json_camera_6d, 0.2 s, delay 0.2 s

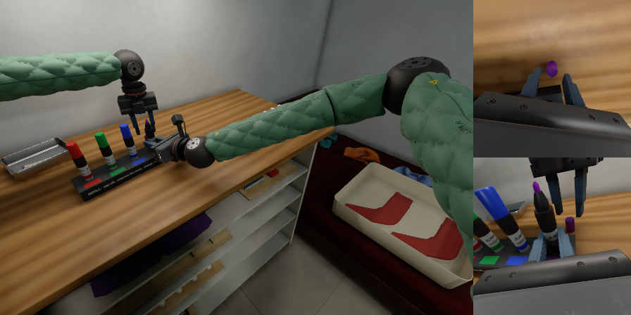R -271 -49 702, -84 -17 52, 52 -51 69, 21. L -315 -97 762, 0 81 59, 92 -23 31, 40. Base. Camera 437, 0 -80 -60
{"right": {"position": [-0.271, -0.049, 0.702], "rotation": [-0.146, -0.846, -0.512, 0.524, -0.505, 0.686], "gripper": 0.021}, "left": {"position": [-0.315, -0.097, 0.762], "rotation": [-0.384, -0.546, 0.744, 0.923, -0.228, 0.309], "gripper": 0.040}, "base": [0.000, 0.000, 0.000]}

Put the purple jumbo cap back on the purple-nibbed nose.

{"right": {"position": [-0.271, -0.049, 0.702], "rotation": [-0.146, -0.846, -0.512, 0.524, -0.506, 0.685], "gripper": 0.000}, "left": {"position": [-0.314, -0.089, 0.768], "rotation": [-0.384, -0.554, 0.738, 0.923, -0.225, 0.311], "gripper": 0.040}, "base": [0.000, 0.000, 0.000]}
